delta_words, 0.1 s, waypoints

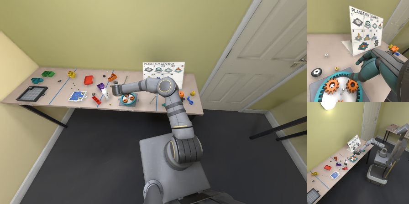R -168 630 540, -22 90 37, 87 0 49, 19, tips 12 17 105, 13 61 105, 5 36 62. Base. Camera 717, 0 82 57, 100 0 0

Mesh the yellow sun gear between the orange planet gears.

R right 69 up 14 near 3 tipnear 2 tipright 1 close 1t500500500i500500500m500500500 B500500500
